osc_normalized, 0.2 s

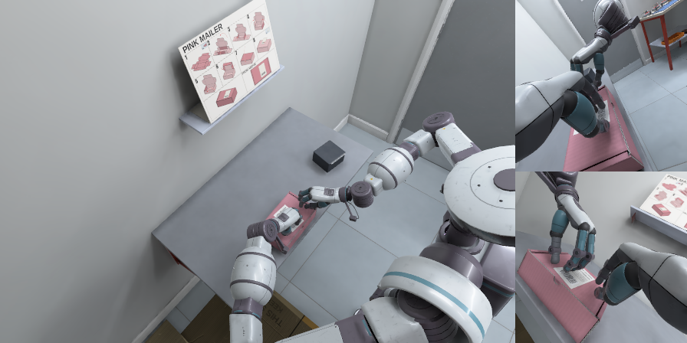R 537 -46 962, 48 25 -84, 74 38 55, 6, tips 22 43 153, 30 70 154, 6 70 155. L 518 68 951, 0 -24 -97, -4 97 -24, 28, tips 22 -34 153, 30 -82 154, 6 -83 155. Base. Camera 167 591 2212, 42 -41 -81, -75 -66 -5

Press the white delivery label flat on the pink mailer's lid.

[0.013, 0.002, -0.075, -0.007, 0.017, 0.007, 1.00, 0.000, 0.006, 0.000, 0.000, -0.014, 0.000, 0.000, -0.014, 0.000, 0.000, 0.000, 0.000, 0.000, 0.000, 0.000, 0.52, 0.000, 0.000, 0.000, 0.000, 0.000, 0.000, 0.000, 0.000, 0.000, 0.000, 0.000, 0.000]
